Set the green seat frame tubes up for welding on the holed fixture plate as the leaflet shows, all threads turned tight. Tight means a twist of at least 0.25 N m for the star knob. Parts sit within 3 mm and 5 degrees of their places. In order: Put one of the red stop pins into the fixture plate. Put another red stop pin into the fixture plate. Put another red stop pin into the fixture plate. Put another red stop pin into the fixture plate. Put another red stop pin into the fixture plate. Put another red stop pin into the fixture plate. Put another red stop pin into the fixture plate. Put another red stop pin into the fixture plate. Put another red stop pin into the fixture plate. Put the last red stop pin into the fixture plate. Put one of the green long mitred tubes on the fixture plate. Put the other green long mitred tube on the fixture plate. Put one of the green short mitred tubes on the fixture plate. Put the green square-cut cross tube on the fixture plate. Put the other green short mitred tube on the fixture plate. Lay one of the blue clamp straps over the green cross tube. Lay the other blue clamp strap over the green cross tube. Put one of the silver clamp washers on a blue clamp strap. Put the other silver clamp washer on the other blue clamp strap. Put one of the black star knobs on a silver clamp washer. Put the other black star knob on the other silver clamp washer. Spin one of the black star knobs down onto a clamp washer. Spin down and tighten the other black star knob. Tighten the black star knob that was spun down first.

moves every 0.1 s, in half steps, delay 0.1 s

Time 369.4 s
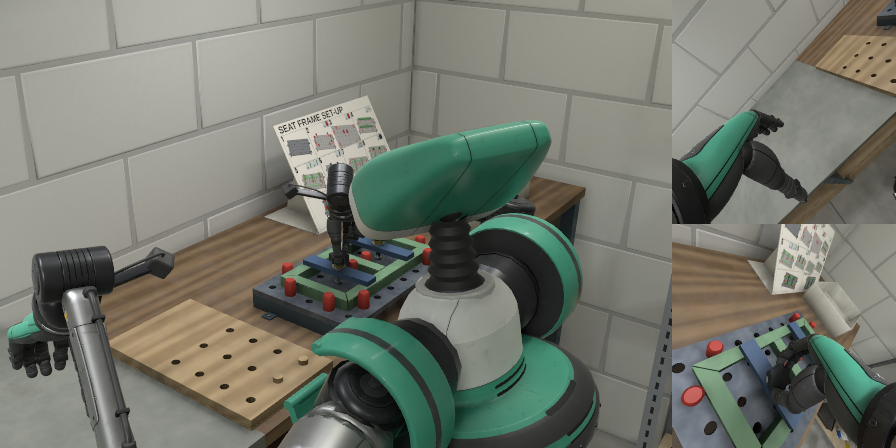C523 R503674610499600501516499599035t513521624i525570625m506571625r490543556l478542551e583643586 L424635439500600500563500423096t515512623i521394624m504394625r487393622l472396602e472637361

R499492497t501499500i500502500m500502500
R501478498t501499500i500502500m500502500
R503464499t501498500i500502500m500502500
R505456504500494500500t501493500i500508500m500507500r500499502l500499501
R508458509500486500500t501489500i499513500m500513500r500500504l501498505
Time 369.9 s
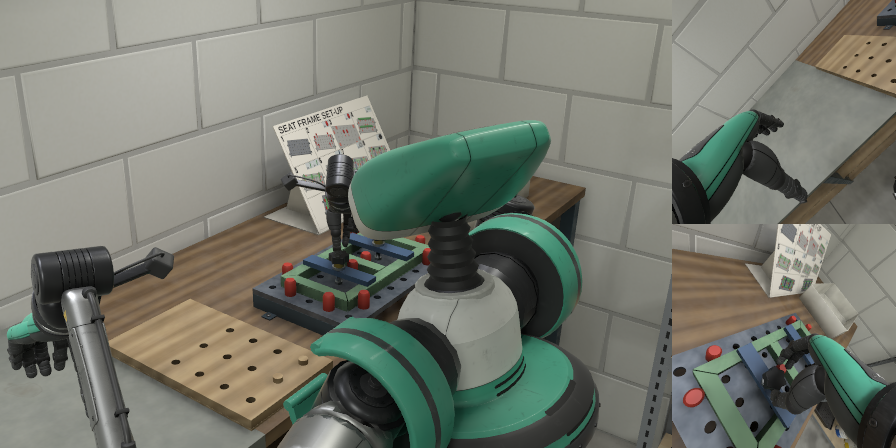C523 R503668610498600501517499599041t513518624i525573626m506574625r490543556l478542551e582642587 L423635438500600500563500423096t515512623i521394624m504394625r487393622l472396602e472637361

R510472514500476500500t501486500i499516500m500516500r500499504l500498504
R512490514500468500500m500511500r500497504l501498504
R512498516500462500500t501494500r500497504l500499505
R514500517500462500500r500499504
R515500517500462500500i499501500r500501503
